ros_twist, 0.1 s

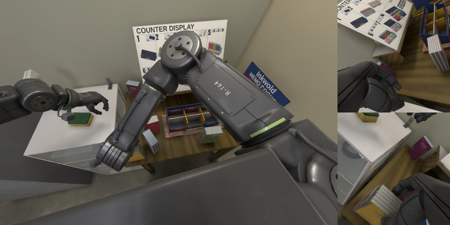R 298 102 86, -17 1 -99, 98 -6 -17, 34, tips 12 16 104, 20 63 105, 5 63 105, -8 34 52, -17 33 47. L 462 180 179, 0 0 -100, -64 77 0, 13, tips 13 -27 105, 20 -52 106, 5 -52 105, -8 -34 55, -18 -32 50. Base. Head -15 57. Camera 121 -16 590, 53 -14 -84, -26 -97 0

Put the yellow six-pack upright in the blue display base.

right_twist: {linear: {x: 0.000, y: 0.002, z: 0.049}, angular: {x: 0.00, y: 0.00, z: 0.00}}
right_gripper: {position: 0.019}
right_thumb: {thumb_x: 0.000, thumb_y: 0.000, thumb_z: 0.000}
right_index: {index_x: 0.000, index_y: 0.000, index_z: 0.000}
right_middle: {middle_x: 0.000, middle_y: 0.000, middle_z: 0.000}
right_ring: {ring_x: 0.001, ring_y: 0.001, ring_z: -0.011}
right_little: {little_x: 0.000, little_y: 0.000, little_z: 0.000}
left_twist: {linear: {x: 0.000, y: 0.000, z: 0.000}, angular: {x: 0.00, y: 0.00, z: 0.00}}
left_gripper: {position: 0.013}
left_thumb: {thumb_x: 0.000, thumb_y: 0.000, thumb_z: 0.000}
left_index: {index_x: 0.000, index_y: 0.000, index_z: 0.000}
left_middle: {middle_x: 0.000, middle_y: 0.000, middle_z: 0.000}
left_ring: {ring_x: 0.000, ring_y: 0.000, ring_z: 0.000}
left_little: {little_x: 0.000, little_y: 0.000, little_z: 0.000}
cmd_vel: {linear: {x: 0.000, y: 0.000}, angular: {z: 0.00}}
head: {pan: 0.00, tilt: 0.00}
